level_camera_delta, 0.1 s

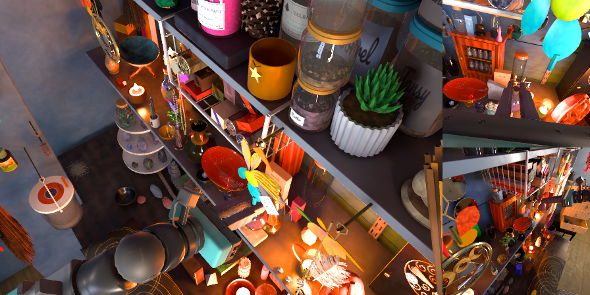R 66 653 373, 70 42 58, 65 -3 -76, 15. Camera 1274, 0 79 62, 100 0 0

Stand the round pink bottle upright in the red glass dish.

R476504542499492503485
